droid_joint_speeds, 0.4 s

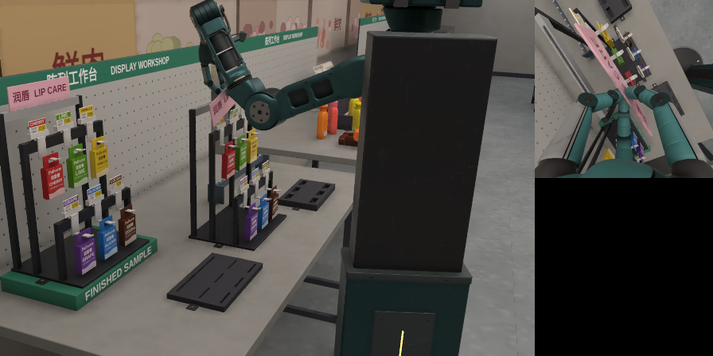R joints -68 57 91 -56 -109 -165, 393 407 440, 29 -18 -94, -95 -18 -26, 0, tips 0 -7 151, 9 5 153, -6 3 152. Torso joints 803. Base. Camera -1119 249 700, 95 2 -32, 3 -100 3

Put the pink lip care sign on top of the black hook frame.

[0.52, 0.66, -1.18, 0.92, 0.24, 0.38, 0.95, 0.000, 0.000, 0.000, 0.000, 0.000, 0.000, 0.000, 0.000, 0.000, 0.000, 0.000, 0.000, 0.000]
